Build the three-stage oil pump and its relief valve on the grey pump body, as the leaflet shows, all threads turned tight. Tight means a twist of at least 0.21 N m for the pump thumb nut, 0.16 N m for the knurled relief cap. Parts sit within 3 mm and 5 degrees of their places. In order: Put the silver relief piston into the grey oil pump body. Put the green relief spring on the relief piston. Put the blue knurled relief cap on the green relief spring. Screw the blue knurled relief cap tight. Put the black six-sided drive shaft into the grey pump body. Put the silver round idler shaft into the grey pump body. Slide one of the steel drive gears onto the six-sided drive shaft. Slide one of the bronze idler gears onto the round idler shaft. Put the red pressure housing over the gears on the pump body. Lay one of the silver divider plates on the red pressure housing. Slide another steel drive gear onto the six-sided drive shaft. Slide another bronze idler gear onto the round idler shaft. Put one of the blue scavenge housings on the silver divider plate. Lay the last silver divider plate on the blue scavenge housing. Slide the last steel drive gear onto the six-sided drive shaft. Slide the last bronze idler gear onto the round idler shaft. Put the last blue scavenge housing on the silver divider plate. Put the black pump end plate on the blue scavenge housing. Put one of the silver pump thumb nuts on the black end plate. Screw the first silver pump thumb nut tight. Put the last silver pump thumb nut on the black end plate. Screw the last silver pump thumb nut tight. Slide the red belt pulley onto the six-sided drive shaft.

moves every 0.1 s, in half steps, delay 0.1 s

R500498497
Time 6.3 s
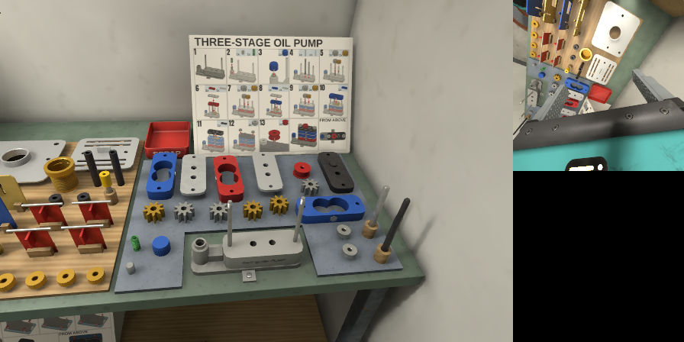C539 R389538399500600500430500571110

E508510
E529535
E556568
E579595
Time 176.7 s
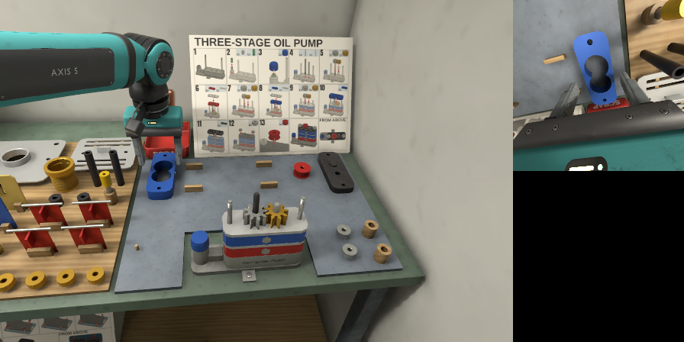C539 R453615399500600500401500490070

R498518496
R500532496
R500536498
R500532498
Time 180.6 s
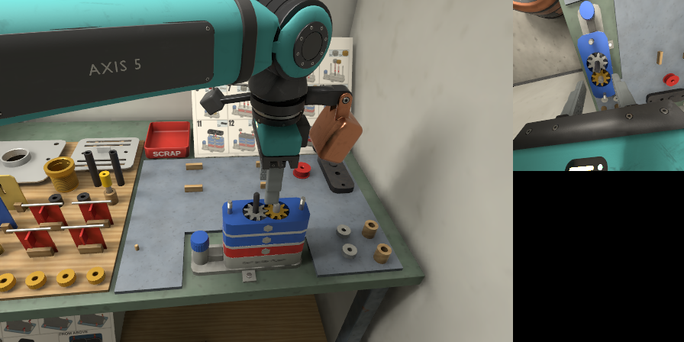C539 R510586346500600500487500599045

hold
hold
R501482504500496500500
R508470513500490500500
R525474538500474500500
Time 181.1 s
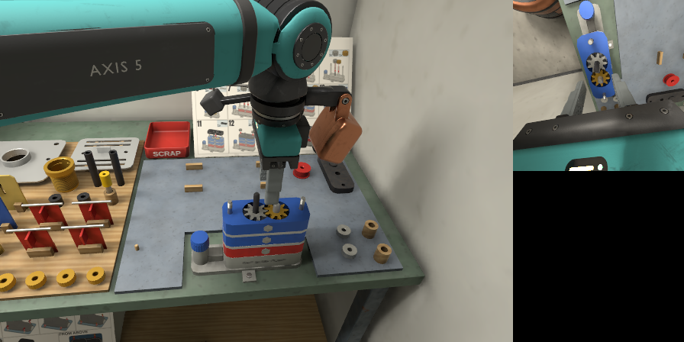C539 R510585347500600500486500599045

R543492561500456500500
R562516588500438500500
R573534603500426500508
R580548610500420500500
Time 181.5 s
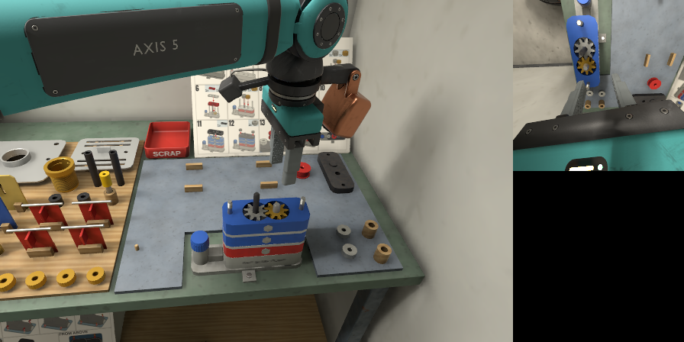C539 R520585361500600500453500588046

R582552614500418500518
R583554615503418500500
R581554616503418500506
R582554614502418499500
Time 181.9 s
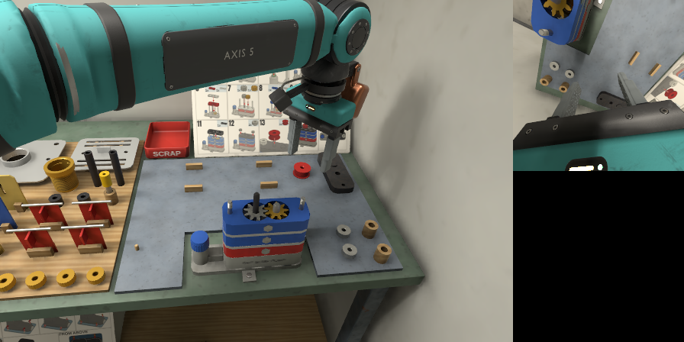C539 R535595382500600500416500554070

R582556614502420499500
R578558609502422499500
R570560599502428499500
R557562581500442500500
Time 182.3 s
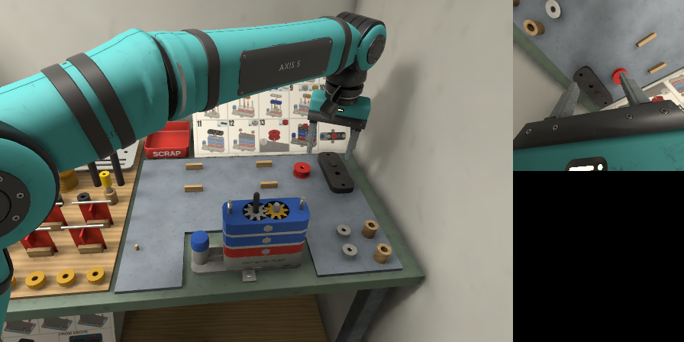C539 R548604399500600500401500514070

R543560559500456500500
R526554536500474500500
R511540517
R502522504502496498500
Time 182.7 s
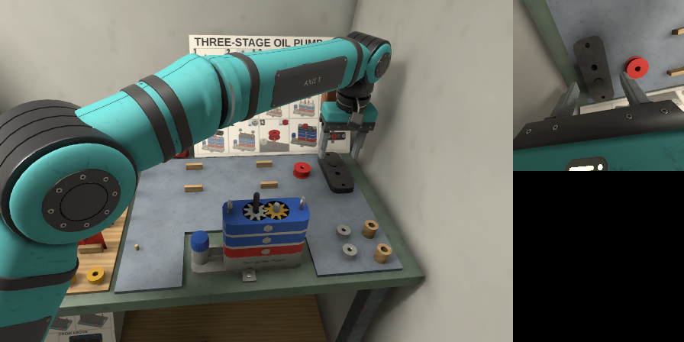C539 R555616410499600499401499488070

hold
hold
hold
hold
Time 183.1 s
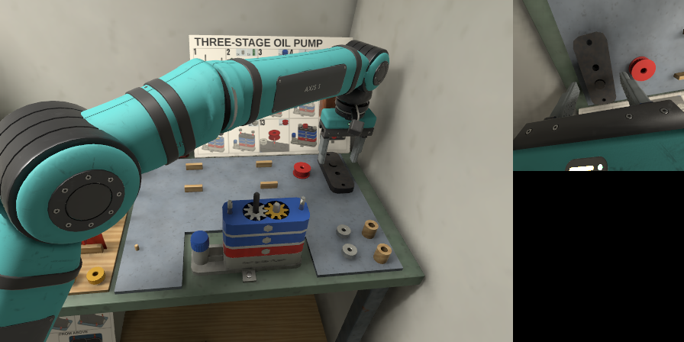C539 R555617410500600500401500487070

R498498500
hold
R498498502
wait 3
R498508498
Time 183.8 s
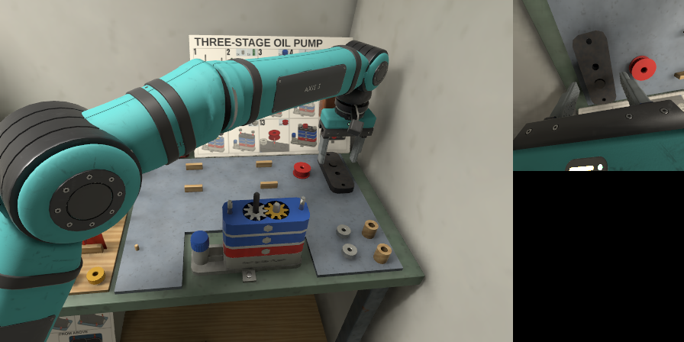C539 R555617410500600500401500487070

R499520496
R499532496
R500536498
R500532498
